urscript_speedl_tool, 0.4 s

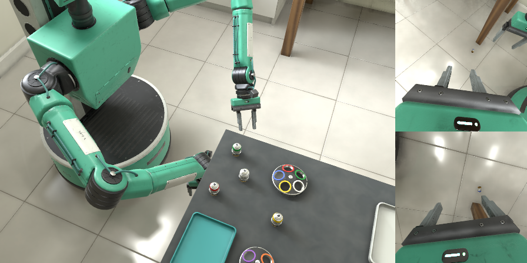R 23 1283 663, 3 100 2, 100 -3 -3, 99. L 199 1175 903, 10 75 -66, -99 0 -15, 45. Camera 1548, 0 80 60, 100 0 0

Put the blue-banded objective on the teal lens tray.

speedl(in_tool([-0.001, -0.005, 0.090, 0.00, 0.00, 0.00]), a=5) # right
rq_move(26) # right
speedl(in_tool([-0.062, 0.000, 0.068, 0.00, 0.00, 0.00]), a=5) # left
rq_move(150) # left
